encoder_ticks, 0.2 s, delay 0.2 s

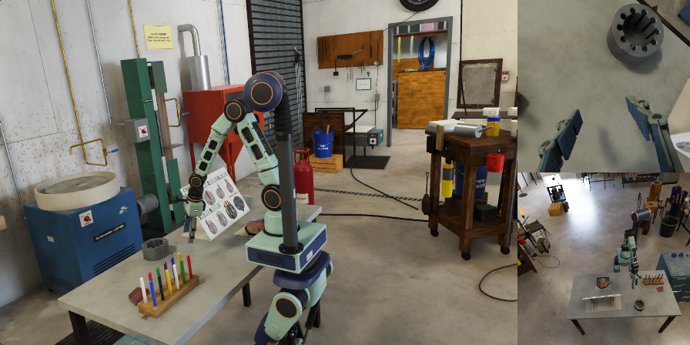R joints 1 19 10 130 -18 13 -29, 476 61 130, 32 3 -95, 77 -60 24, 74. Torso joints 391. Base. Camera -668 1241 850, 51 -81 -28, -86 -51 -8
2062,2264,2167,3526,1844,2199,1722,74,391,0,0,2048

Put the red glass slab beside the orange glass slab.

1949,2330,2206,3428,1800,2233,1713,74,391,0,0,2048
